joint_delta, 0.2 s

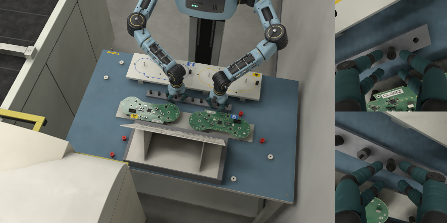R joints 81 17 -100 74 86 -75 -58, 518 -56 31, 0 0 -100, -43 90 0, 25, tips 19 -21 131, 19 21 131, -19 20 131, -19 -20 131. L joints 92 31 -115 84 94 -66 -62, 516 153 31, 0 0 -100, 41 91 0, 25, tips 19 21 131, 19 -20 131, -19 -20 131, -19 20 131. Torso joints 738. Base. Camera 1445 156 1526, -49 -14 -86, -23 97 -3

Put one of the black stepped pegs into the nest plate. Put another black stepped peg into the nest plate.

R499500500501499501500490t500506499i500495500m500496500r500504500 L500500500500500500500486t500494499i500509500m500505500r500495500 B500500500
